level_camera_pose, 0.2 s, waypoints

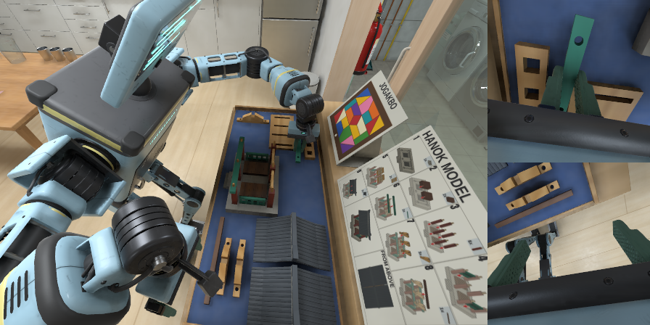R -121 476 112, 0 100 0, -28 0 -96, 110. L 220 661 633, 0 100 0, -98 0 18, 17. Base. Camera 1506, -1 76 65, 100 1 0
R470619278500600500472500404110 L555665408500600500402500518017 B500500500

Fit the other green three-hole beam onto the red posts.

L552656404500600500402500518000
